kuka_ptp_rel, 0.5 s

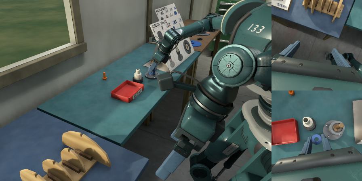R joints 33 77 -48 128 -133 76 69, 415 -350 79, 43 -14 -89, -31 -95 0, 31. L joints 27 118 -24 141 -87 57 28, 333 353 221, 41 2 -91, -24 -96 -13, 110. Torso joints 428. Base. Camera 363 655 538, 12 -85 -51, -99 -14 -1

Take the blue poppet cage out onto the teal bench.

R: PTP_REL {A1 -3.59, A2 -5.90, A3 -3.71, A4 -2.23, A5 -8.34, A6 -1.93, A7 0.39}
R: GRIP(21.0)
L: PTP_REL {A1 0.07, A2 0.04, A3 -0.02, A4 0.03, A5 0.04, A6 -0.01, A7 -0.01}
